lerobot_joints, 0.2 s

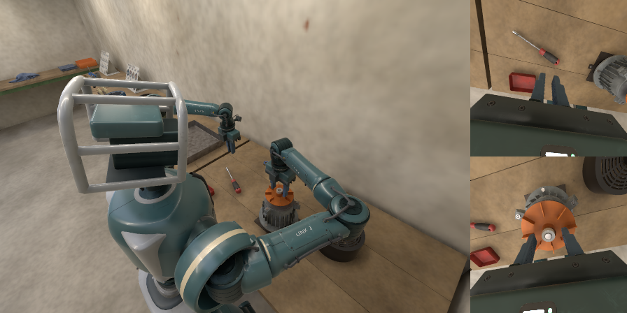R joints 90 22 -88 96 -90 92 -105, 445 -40 221, 0 1 -100, 0 -100 -1, 51. L joints 122 53 -124 103 -73 78 -136, 457 276 255, 1 -1 -100, 1 -100 1, 15. Torso joints 442. Base. Camera -29 -423 869, 46 64 -61, 76 -64 -10
{"right_j1.pos": 89.9, "right_j2.pos": 21.7, "right_j3.pos": -87.7, "right_j4.pos": 96.0, "right_j5.pos": -89.6, "right_j6.pos": 91.9, "right_j7.pos": -105.5, "right_grip.pos": 46, "left_j1.pos": 122.5, "left_j2.pos": 52.7, "left_j3.pos": -124.1, "left_j4.pos": 103.4, "left_j5.pos": -73.2, "left_j6.pos": 78.0, "left_j7.pos": -136.3, "left_grip.pos": 13, "t1.pos": 441.9, "forward.pos": 0.0, "left.pos": 0.0, "turn_left.pos": 0.0}

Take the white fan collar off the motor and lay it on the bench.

{"right_j1.pos": 89.8, "right_j2.pos": 21.6, "right_j3.pos": -87.7, "right_j4.pos": 95.8, "right_j5.pos": -89.6, "right_j6.pos": 91.9, "right_j7.pos": -105.7, "right_grip.pos": 10, "left_j1.pos": 122.5, "left_j2.pos": 52.7, "left_j3.pos": -124.1, "left_j4.pos": 103.4, "left_j5.pos": -73.2, "left_j6.pos": 78.0, "left_j7.pos": -136.4, "left_grip.pos": 13, "t1.pos": 441.9, "forward.pos": 0.0, "left.pos": 0.0, "turn_left.pos": 0.0}
